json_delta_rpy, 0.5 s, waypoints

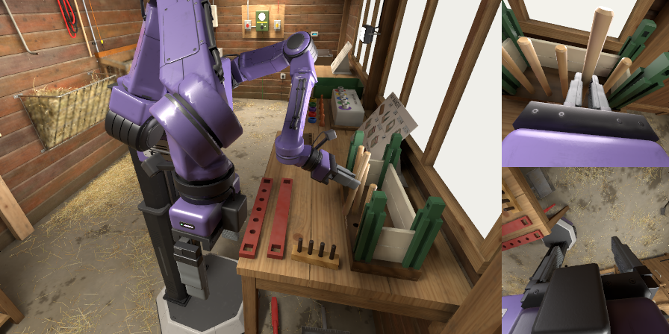R 367 -460 327, 0 0 -100, 0 -100 0, 94. L 565 0 198, 89 13 -43, 14 -99 0, 17. Base. Camera 505 -679 638, -30 80 -53, 94 34 -2

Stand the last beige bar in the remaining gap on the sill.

{"right": {"position": {"x": -0.2, "y": 1.1, "z": 0.5}}, "left": {"position": {"x": 29.0, "y": -4.4, "z": -24.7}, "rotation": {"roll": 0.6, "pitch": -5.5, "yaw": -0.5}, "grip": 0.00}}
